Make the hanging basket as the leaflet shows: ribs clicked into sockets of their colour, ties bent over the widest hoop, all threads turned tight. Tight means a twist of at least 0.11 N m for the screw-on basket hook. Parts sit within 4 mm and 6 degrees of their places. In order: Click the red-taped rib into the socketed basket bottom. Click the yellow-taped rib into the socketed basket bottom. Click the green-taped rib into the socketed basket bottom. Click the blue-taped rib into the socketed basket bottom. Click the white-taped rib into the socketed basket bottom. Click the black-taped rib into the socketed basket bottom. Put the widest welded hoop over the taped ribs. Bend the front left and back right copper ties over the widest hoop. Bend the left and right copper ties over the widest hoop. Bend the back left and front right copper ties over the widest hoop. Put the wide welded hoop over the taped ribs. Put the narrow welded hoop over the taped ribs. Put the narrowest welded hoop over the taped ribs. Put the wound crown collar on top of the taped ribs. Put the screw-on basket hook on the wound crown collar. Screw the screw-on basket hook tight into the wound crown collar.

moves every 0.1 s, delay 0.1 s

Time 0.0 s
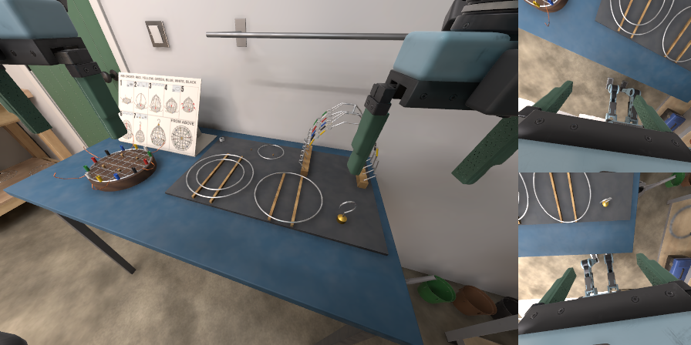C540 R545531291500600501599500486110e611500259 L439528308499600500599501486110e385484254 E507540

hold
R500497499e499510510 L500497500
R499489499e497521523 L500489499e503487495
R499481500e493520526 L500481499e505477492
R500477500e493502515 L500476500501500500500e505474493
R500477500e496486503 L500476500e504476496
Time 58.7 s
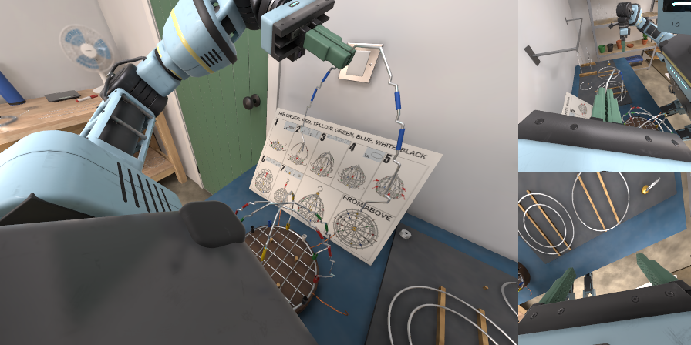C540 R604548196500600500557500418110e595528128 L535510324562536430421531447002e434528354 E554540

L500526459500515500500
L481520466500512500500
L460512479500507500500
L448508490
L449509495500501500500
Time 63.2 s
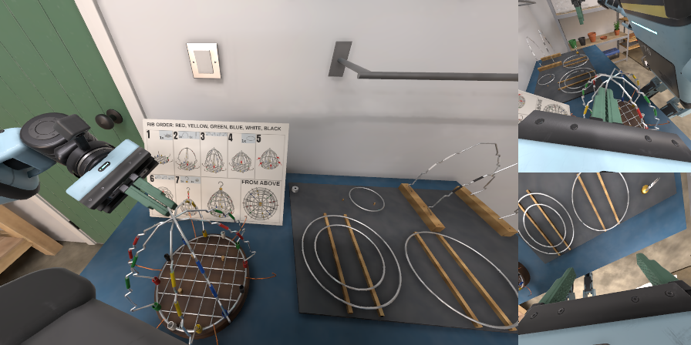C540 R605548263500600500595500467110e638528203 L466556296585536461449532420002e359543270 E518540

hold
L500504500500501502500
L500498500498501501500
L500497500
L500497500
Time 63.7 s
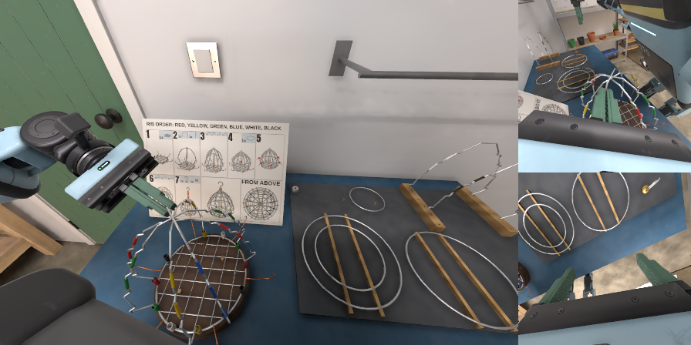C540 R605548263500600500595500467110e638528203 L466556295584536460448530420002e360543270 E518540

hold
L500498500500500499500
hold
hold
hold
L500500500500500500512
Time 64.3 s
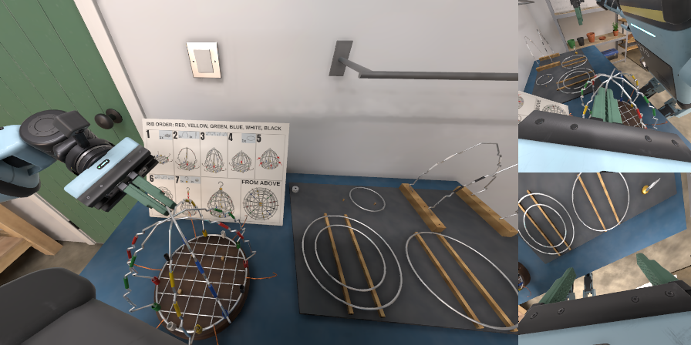C540 R605548263500600500595500467110e638528203 L467555296584536460448531420002e360543270 E518540

hold
hold
hold
L495498502
L485493507
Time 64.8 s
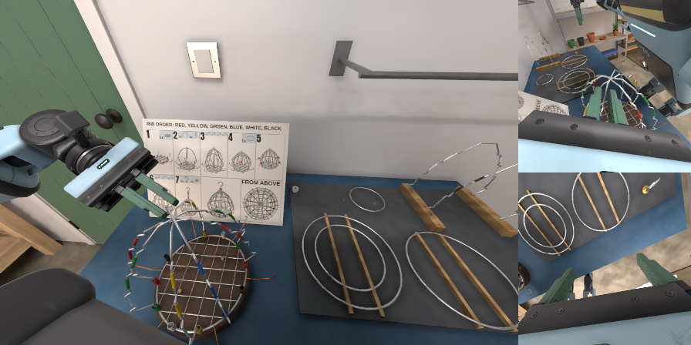C540 R605548263500600500595500467110e638528203 L466555296584536459448531420014e360543270 E518540

L478487515500499500500
L477483524500497500500
L484479532500494500500
L494477539499492500500
L501477541499491500500
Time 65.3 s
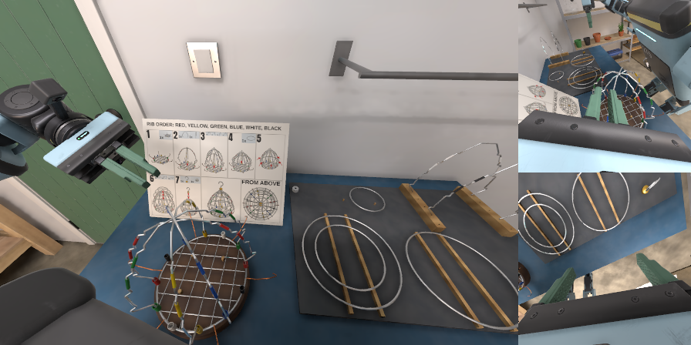C540 R605548263500600500595500467110e638528203 L457545310587536466455530416014e360542271 E518540

L503477540500490500500
L502480535500491499500
L502484527500493499500
L501490517500496500500
L501496508500498500500
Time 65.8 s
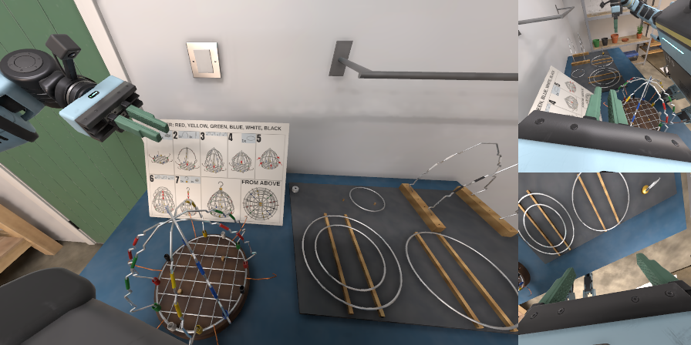C540 R605548263500600500595500467110e638528203 L458537326591536478466530411014e364538278 E518540

hold
hold
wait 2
B500497499
B500494498
B500491497
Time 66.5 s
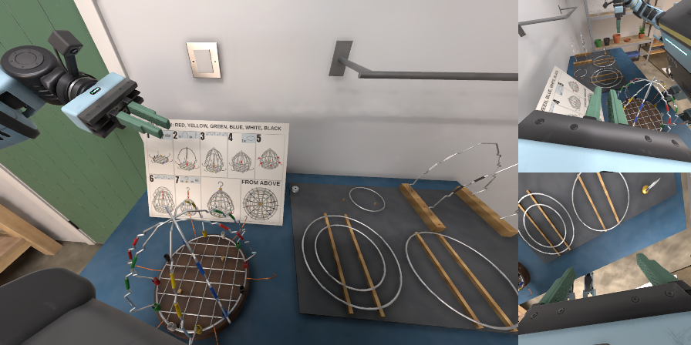C540 R605548263500600500595500467110e639528203 L458536327591535479467530410014e365537279 E518540

B500488496
B500485495
B500483494
B500480493
B500477492
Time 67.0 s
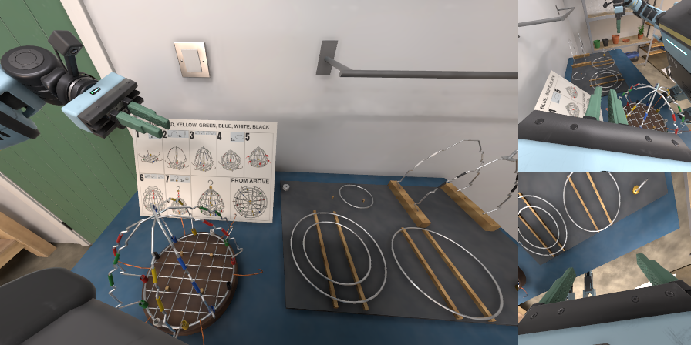C540 R605548263500600500595500467110e638528203 L458536327591535479467530411014e364537279 E518540

B500475492
B500472491
B500470490
B499468489
B499467488
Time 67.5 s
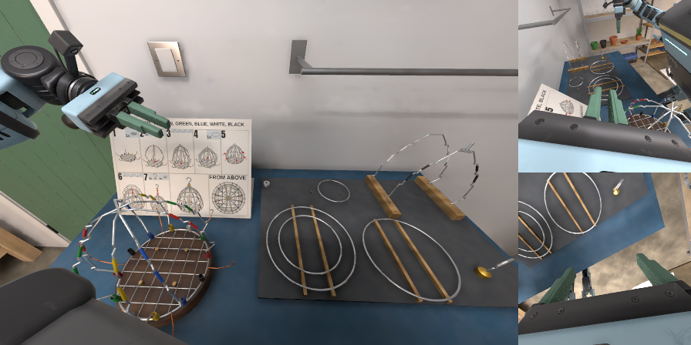C540 R605548263500600500595500467110e638528203 L458536327591535479467530411014e364537279 E518540

B500465488
B500464488
B500463488
B500462487
B499460486
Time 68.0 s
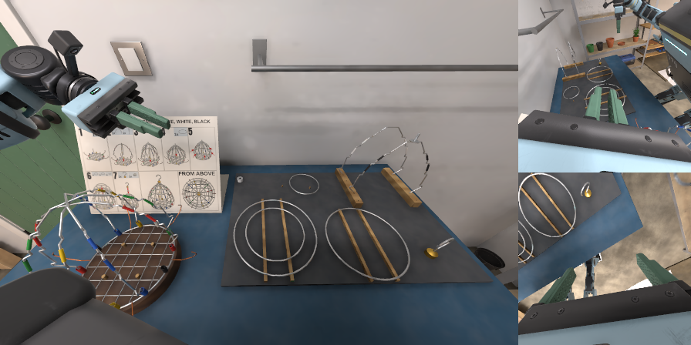C540 R605548263500600500595500467110e638528203 L458536327591536479467530410014e364537278 E518540

B499460486
B500460486
B500460486
B500460487
B499460487
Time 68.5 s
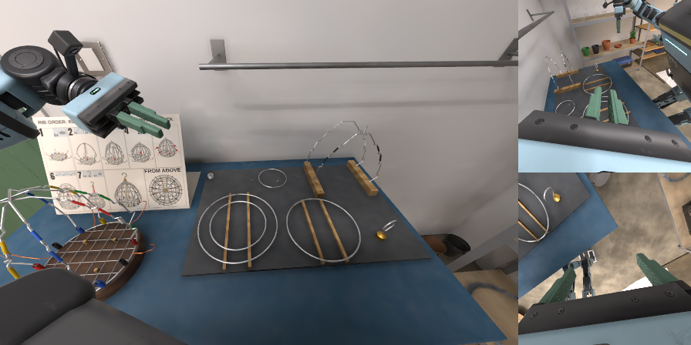C540 R605548263500600500595500467110e638528203 L458536327591535479467530411014e364537279 E518540

B499461487
B499462487
L499500500 B500463487
B500464487
B500465488
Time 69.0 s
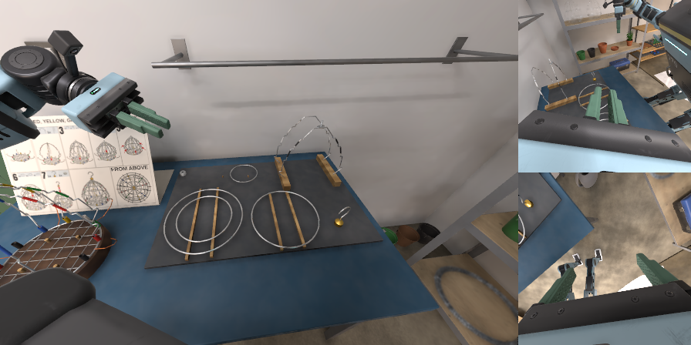C540 R605548263500600500595500467110e638528203 L458536327591536479467530411014e364537279 E518540

B500467489
B500469490
B500472490
B500474491
B500476492
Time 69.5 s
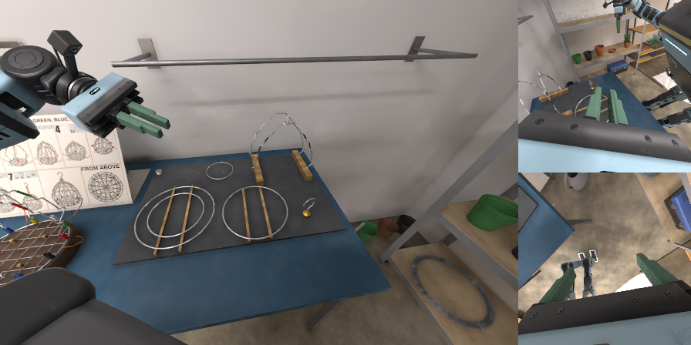C540 R605548263500600500595500467110e638528203 L458536327591536479467530411014e364537279 E518540

B500478493
B500481494
B500484494
B500487495
B500490496
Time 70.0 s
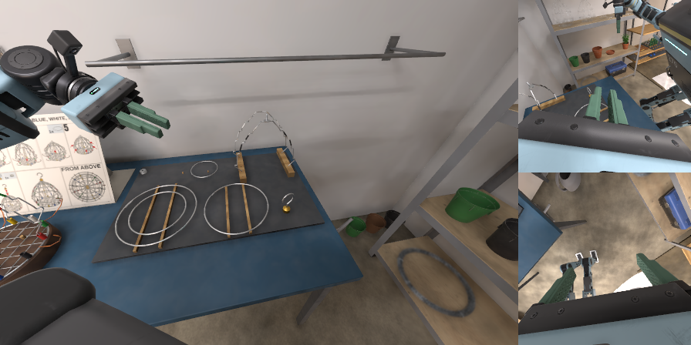C540 R605548263500600500595500467110e638528203 L458536327591536479467530411014e364537279 E518540

B500493498
B500496499
hold
hold
L504504514500496500500
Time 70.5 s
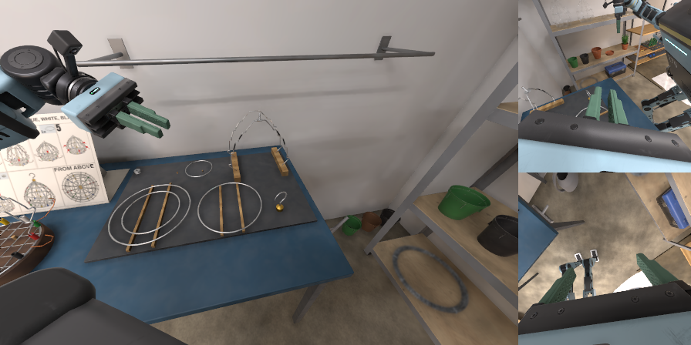C540 R605548263500600500595500467110e638528203 L458536327591536479467530411014e364537279 E518540

L510509529500491500500
L514513542500487500500
L515514548499484500500
L516515551499483500500
L516515552500483500500
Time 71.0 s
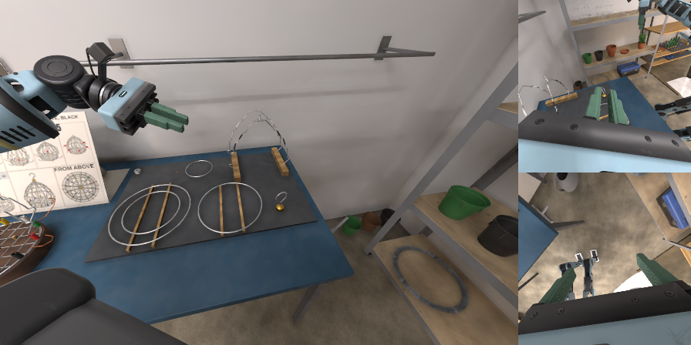C540 R605548263500600500595500467110e638528203 L463541343593536494483530406014e368536284 E518540

L516516553500483500500
L515516552500483500500
L515516552500483500500
L515515552500482500500e521501522
L515515552500482500500e524501523
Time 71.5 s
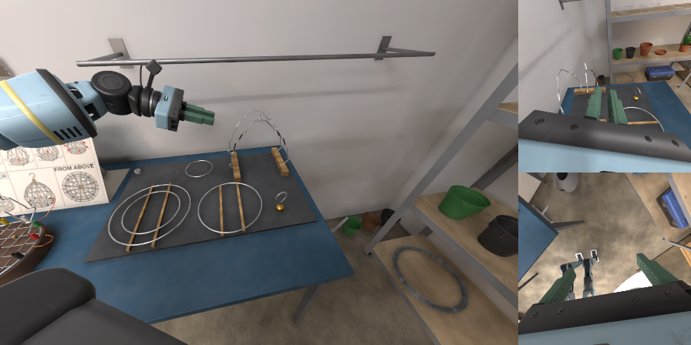C540 R605548263500600500595500467110e638528203 L472550370591536522511529405014e377534295 E518540

L515515552500483500500e527499523
L514515551500483500500e530496523
L513515548500484500500e531497522
L511511540500486500500e527495516
L508508530500489500500
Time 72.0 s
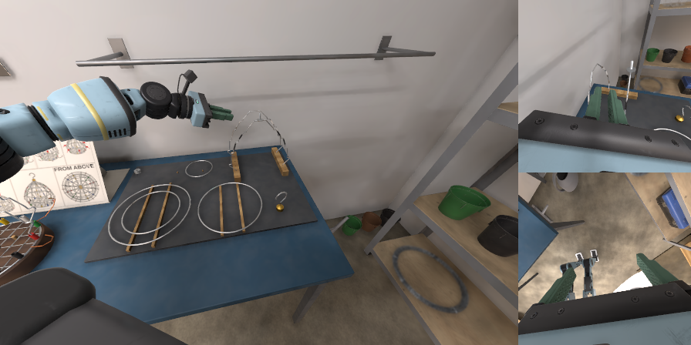C540 R605548263500600500595500467110e638528203 L480558397580536547539529412014e392533307 E518540

L503504516
L500502506500498500500
L500500501
hold
hold
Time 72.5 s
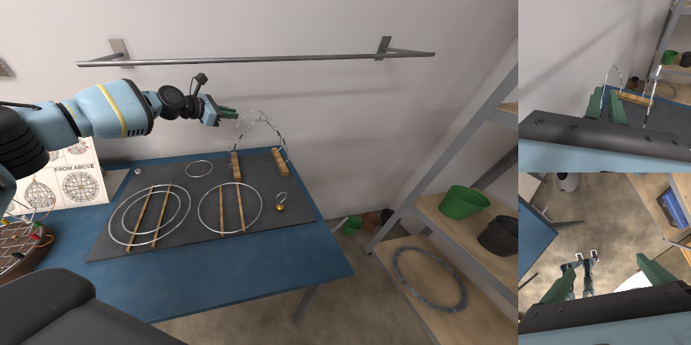C540 R605549263500600500595500467110e638528203 L482560405575536555547529417014e398533311 E518540

hold
hold
L509506507
L519512515
L523515517
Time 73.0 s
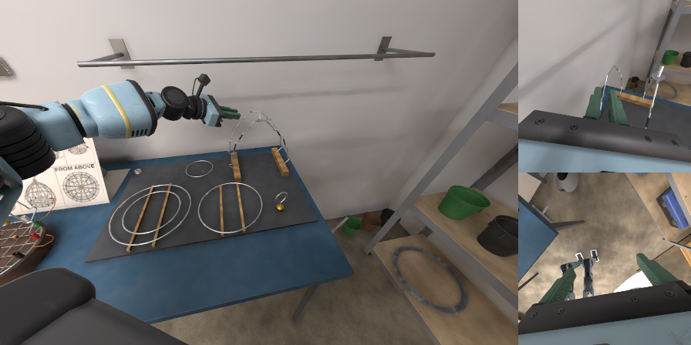C540 R605548263500600500595500467110e638528203 L485562407575536555547529417014e400534312 E518540

L519511514
L511505508
hold
hold
hold
L500500500500500500487
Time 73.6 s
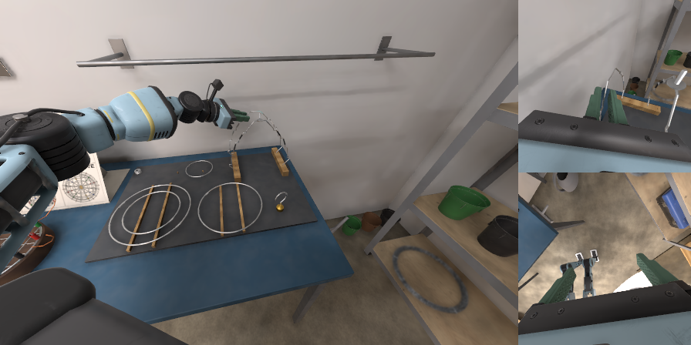C540 R605548263500600500595500467110e638528203 L491566412575536555547529417014e410538316 E518540

hold
hold
hold
L500498500
L499488500
L497476500
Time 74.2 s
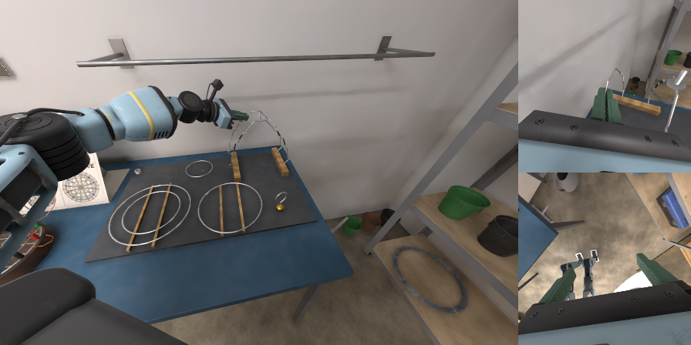C540 R605549263500600500595500467110e638528203 L491565412575536555547529417002e409538316 E518540

L485474497
L470480494
L455489492
L448495490
L444499489
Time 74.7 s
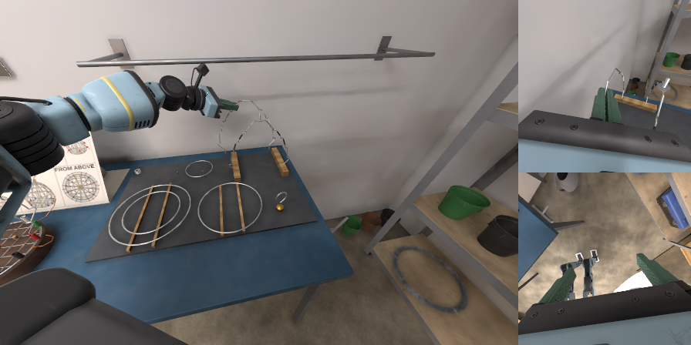C540 R605549263500600500595500467110e638528203 L480555410575536555547529417002e401533312 E518540

L445499489
L444500489
L444500488
L444500489
L444499488
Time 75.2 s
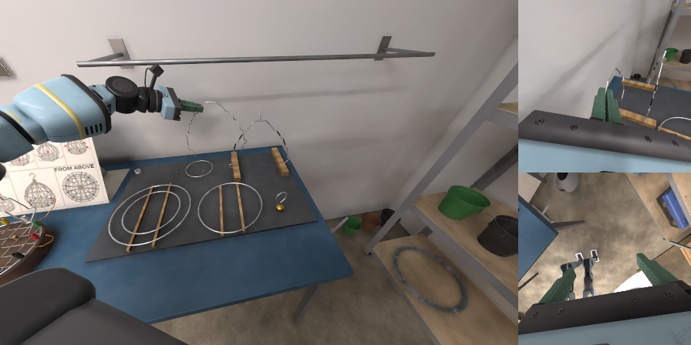C540 R605549263500600500595500467110e638528203 L450555404575536555547529417002e383536301 E518540

L447497484500498500500
L452493479500495500500
L462488468500491500500
L471483459500487500500
L475479454500485500500
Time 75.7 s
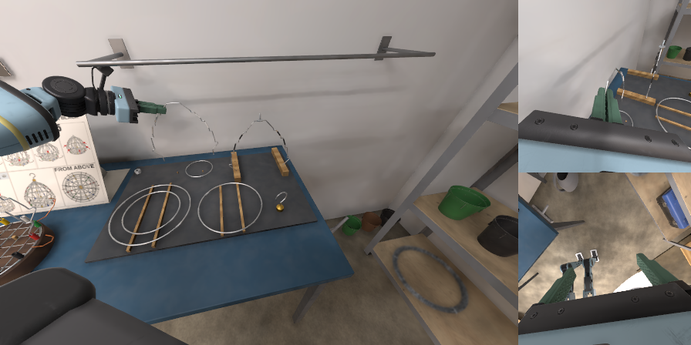C540 R605549263500600500595500467110e638528203 L423552394571537561553529420002e368538285 E518540

L475479454500485500500
L475480455500485500500
L475480454499485500500
L475479454499485499500e490518458
L475480454500485499500
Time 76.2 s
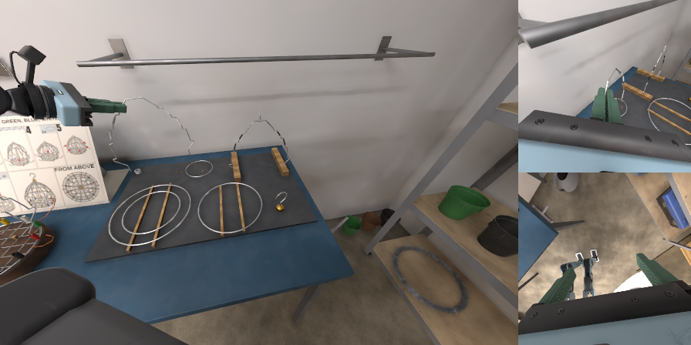C540 R605549263500600500595500467110e638528203 L410541369551536578573529438002e356548258 E518540

L474482453500485500500
L473482453499485500500
L471484452499484500500e500515465
L470487452499483500500e502512467
L469490452499483500500e504513469
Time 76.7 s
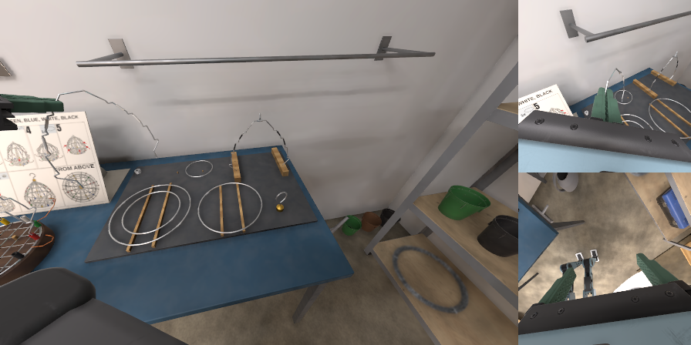C540 R605548263500600500595500467110e638528203 L395530344527536589588529462002e354557238 E518540

L469491452500483500500e506514470
L468492451499483500500e506513469
L467493450499483500500
L468493450499482500500
L467492450499482500500
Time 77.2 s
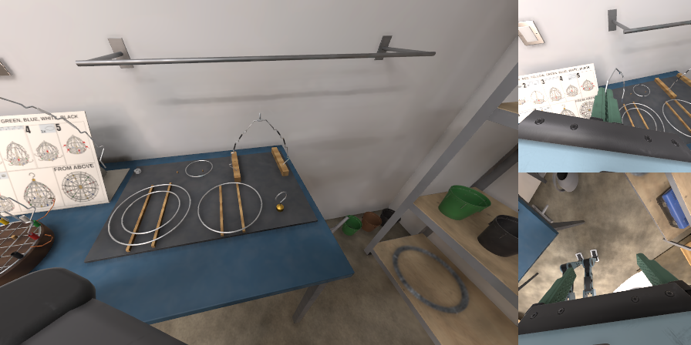C540 R605548263500600500595500467110e638528203 L378525318497536593595529492002e357564221 E518540

L466493451499483500500
L464494454499484500500
L457495466500488500500
L449496480500492500500
L444499493
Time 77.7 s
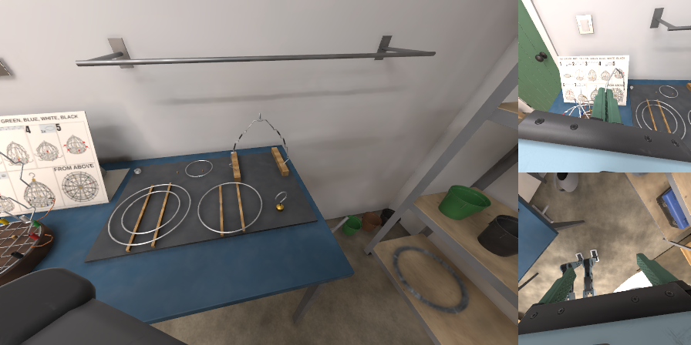C540 R605548263500600500595500467110e638528203 L356521293469536588593529521002e363570208 E518540

L446505501499499500500
L459518504e506509494
L475532503e514518484
L489542501
L497545500
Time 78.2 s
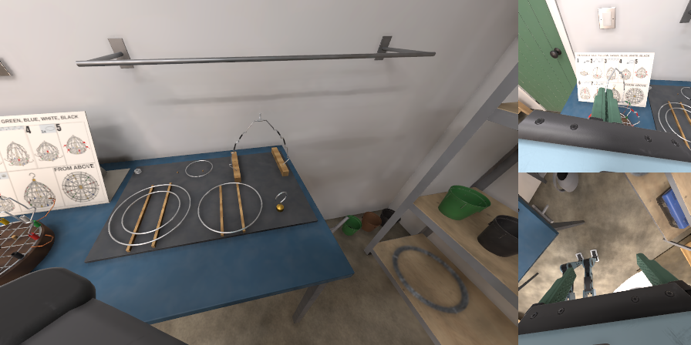C540 R605548263500600500595500467110e638528203 L335529294467536587593529523002e366574205 E518540

L501540500
L501532500
L501518500
L500506500
hold
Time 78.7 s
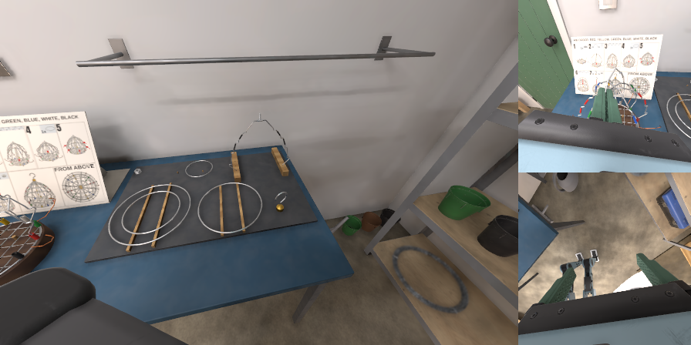C540 R605548263500600500595500467110e638528203 L335547293467536587593529523002e375586200 E518540

hold
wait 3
L500502503500500502500
L500503506501500503500
L500504504501500503500
L500505501
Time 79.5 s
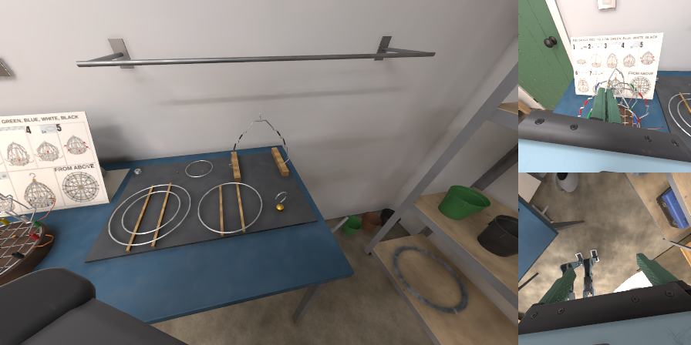C540 R605548263500600500595500467110e638528203 L335548295466535587592531523002e375587201 E518540

L500505500
L500505500
L500508500
L500512500
L500513500499500499500
